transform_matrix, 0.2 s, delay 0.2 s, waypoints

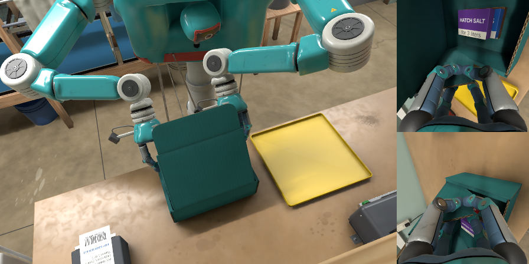R 483 -109 130, 65 20 -73, -70 53 -48, 1, tips 0 -7 123, 8 0 123, 0 8 123, -8 0 123. L 412 107 133, 65 21 -73, -27 -83 -48, 2, tips 0 7 123, 7 0 122, 0 -8 122, -8 0 123. Base. Camera 838 28 753, -59 -4 -80, 2 100 -7
right matrix: -0.292 -0.699 0.653 0.483 -0.821 0.533 0.204 -0.109 -0.491 -0.476 -0.729 0.130; gripper: 0.001; thumb: 0.000 -0.007 0.123; index: 0.008 0.000 0.123; middle: 0.000 0.008 0.123; ring: -0.008 0.000 0.123
left matrix: 0.713 -0.274 0.645 0.412 -0.510 -0.835 0.209 0.107 0.481 -0.478 -0.735 0.133; gripper: 0.002; thumb: 0.000 0.007 0.123; index: 0.007 0.000 0.122; middle: 0.000 -0.008 0.122; ring: -0.008 0.000 0.123
base: 0.000 0.000 0.000

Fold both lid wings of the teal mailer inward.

right matrix: -0.259 -0.673 0.693 0.482 -0.817 0.535 0.214 -0.111 -0.515 -0.511 -0.689 0.124; gripper: 0.000; thumb: 0.000 0.006 0.114; index: -0.011 -0.002 0.111; middle: 0.000 -0.011 0.111; ring: 0.011 -0.002 0.111
left matrix: 0.685 -0.258 0.681 0.410 -0.526 -0.822 0.218 0.107 0.504 -0.508 -0.699 0.127; gripper: 0.000; thumb: 0.000 -0.006 0.114; index: -0.011 0.000 0.110; middle: 0.000 0.010 0.111; ring: 0.011 0.000 0.110
base: 0.000 0.000 0.001
